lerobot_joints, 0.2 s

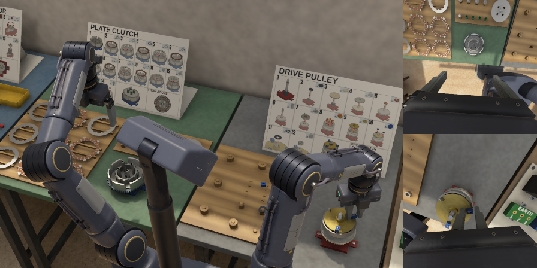R joints -36 24 -67 100 5 60 -60, 409 -363 115, 0 0 -100, 51 -86 0, 21. L joints -15 -5 -21 75 -23 107 -13, 323 391 357, 0 0 -100, 0 -100 0, 110. Torso joints 475. Base. Camera -654 -397 1432, 65 30 -70, 37 -93 -6
{"right_j1.pos": -35.9, "right_j2.pos": 24.0, "right_j3.pos": -66.8, "right_j4.pos": 100.4, "right_j5.pos": 4.9, "right_j6.pos": 60.2, "right_j7.pos": -59.5, "right_grip.pos": 19, "left_j1.pos": -15.1, "left_j2.pos": -5.3, "left_j3.pos": -20.6, "left_j4.pos": 74.7, "left_j5.pos": -22.9, "left_j6.pos": 106.9, "left_j7.pos": -12.8, "left_grip.pos": 100, "t1.pos": 475.4, "forward.pos": 0.0, "left.pos": 0.0, "turn_left.pos": 0.0}

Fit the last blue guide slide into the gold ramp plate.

{"right_j1.pos": -38.5, "right_j2.pos": 23.5, "right_j3.pos": -69.0, "right_j4.pos": 99.3, "right_j5.pos": 4.7, "right_j6.pos": 62.4, "right_j7.pos": -59.2, "right_grip.pos": 27, "left_j1.pos": -15.1, "left_j2.pos": -5.3, "left_j3.pos": -20.6, "left_j4.pos": 74.7, "left_j5.pos": -22.9, "left_j6.pos": 106.9, "left_j7.pos": -12.8, "left_grip.pos": 100, "t1.pos": 475.5, "forward.pos": 0.0, "left.pos": 0.1, "turn_left.pos": 0.0}
